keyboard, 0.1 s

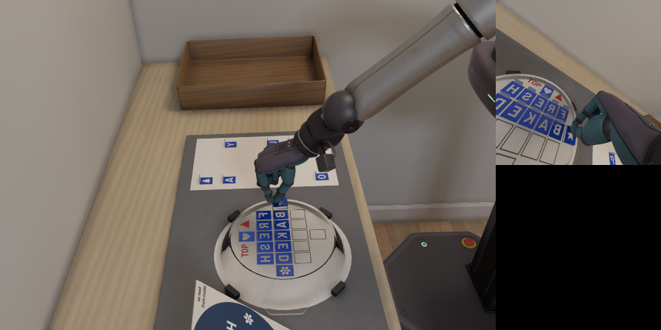R 19 668 713, -7 100 1, -99 -7 12, 0, tips 15 39 124, 17 51 125, 6 45 64, -10 42 58, -22 41 52. Base. Camera 750, -3 63 77, 100 4 0

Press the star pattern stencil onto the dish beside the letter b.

> f3
